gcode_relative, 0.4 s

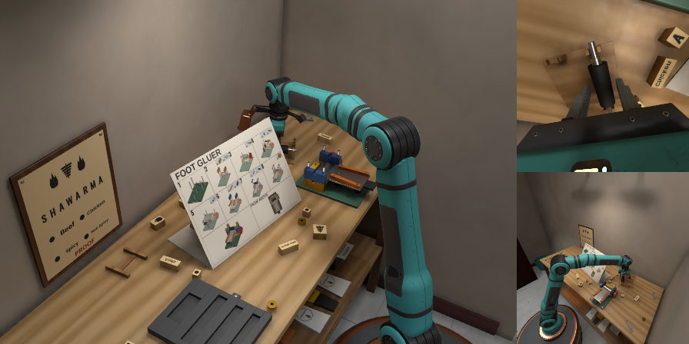R 724 -371 56, 0 0 -100, -42 91 0, 47. Base. Camera -43 1081 1110, 41 -70 -58, -86 -51 2

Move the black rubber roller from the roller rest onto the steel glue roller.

G91 G1 X-0.1 Y0.6 Z-4.7
